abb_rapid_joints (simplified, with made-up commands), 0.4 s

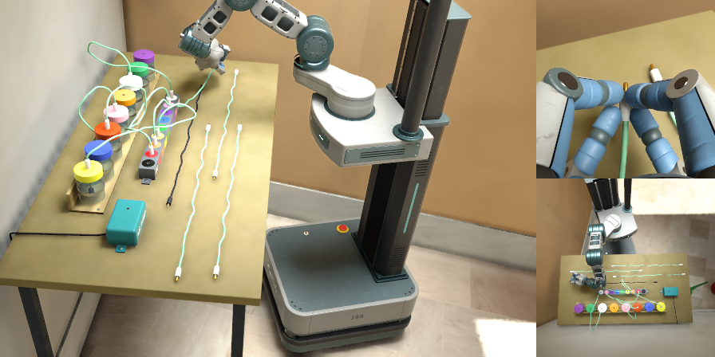R joints 57 -45 51 101 63 33 -148, 385 -459 73, -45 -67 -60, -35 74 -57, 16, tips 0 -16 155, 13 0 153, 0 19 156, -19 0 156. Torso joints 581. Base. Camera 734 1453 1049, -23 -76 -61, -97 24 6
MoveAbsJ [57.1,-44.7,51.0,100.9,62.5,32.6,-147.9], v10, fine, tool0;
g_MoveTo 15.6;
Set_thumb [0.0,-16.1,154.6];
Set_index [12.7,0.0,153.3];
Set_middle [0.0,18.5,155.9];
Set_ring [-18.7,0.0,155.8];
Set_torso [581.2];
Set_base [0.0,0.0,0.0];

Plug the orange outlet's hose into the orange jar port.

MoveAbsJ [55.1,-45.0,48.3,101.5,64.4,35.4,-149.2], v80, fine, tool0;
g_MoveTo 0.7;
Set_thumb [0.0,-15.9,154.5];
Set_index [12.5,0.0,153.6];
Set_middle [0.0,13.5,153.6];
Set_ring [-13.8,0.0,153.6];
